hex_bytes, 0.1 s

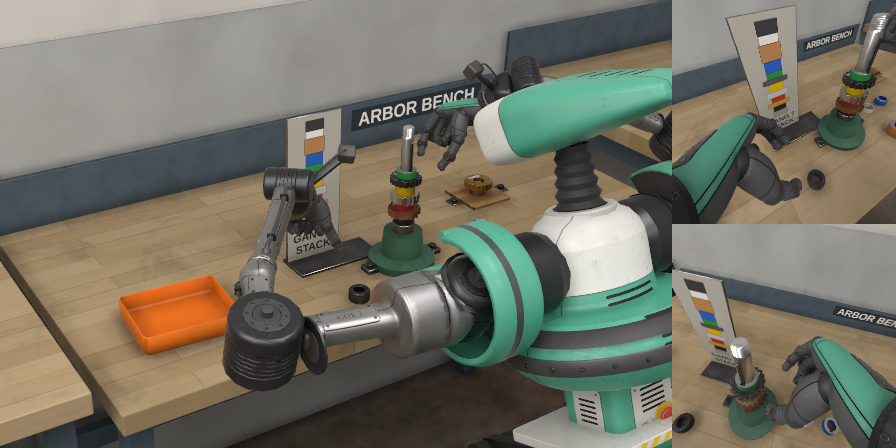R 190 754 1690, -43 87 -24, -50 0 87, 32, tips 15 14 124, 15 79 125, 7 44 74, -10 41 66, -21 39 59. L 6 823 1511, 46 87 19, 37 1 -93, 51, tips 15 -14 124, 24 -79 125, 6 -79 125, -10 -40 66, -21 -39 59. Base. Camera 957, 1 47 88, 100 -2 0

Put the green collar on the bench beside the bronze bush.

86F7F787D8018047F0BCB80080F8008007F380080080080080080080080080080080080080080080080079E800800800800800800800800800800800800800800800800800800
